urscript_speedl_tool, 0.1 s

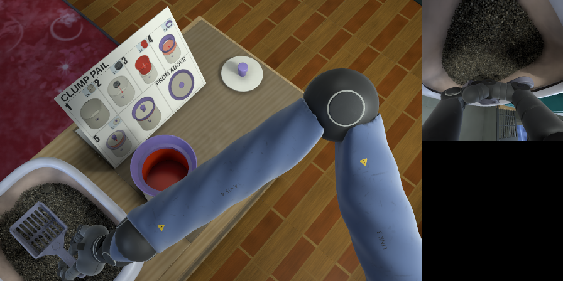R -349 1025 138, -64 77 6, -9 1 -100, 0, tips 0 -4 165, 15 -26 117, -15 31 178. Base. Camera 1173, 0 92 40, 100 0 0

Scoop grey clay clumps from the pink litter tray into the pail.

speedl(in_tool([0.000, 0.000, 0.000, 0.00, 0.00, 0.00]), a=5)
rq_move(255)
set_thumb([0.000, 0.000, 0.000])
set_index([0.000, 0.000, 0.000])
set_middle([0.000, 0.000, 0.000])
set_base([0.000, 0.000, 0.00])
